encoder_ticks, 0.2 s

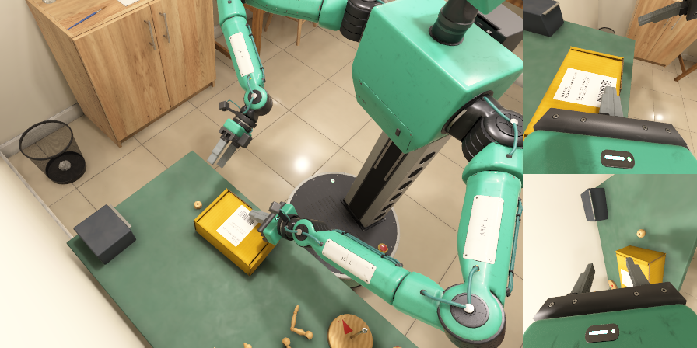R joints 89 48 -115 126 9 -54 2, 590 -133 186, 78 32 -53, -49 -21 -85, 60. L joints 83 41 -117 111 25 -11 -128, 552 31 102, 34 -75 -57, -91 -41 0, 0. Torso joints 683. Base. Camera 810 404 1034, -31 -44 -84, -87 48 7
3062,2600,740,3486,2153,1437,2068,60,2991,2516,716,3315,2331,1918,590,0,683,0,0,2048

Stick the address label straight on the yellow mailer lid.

3061,2599,741,3487,2152,1435,2069,60,3061,2564,669,3365,2350,1936,592,14,683,0,0,2048
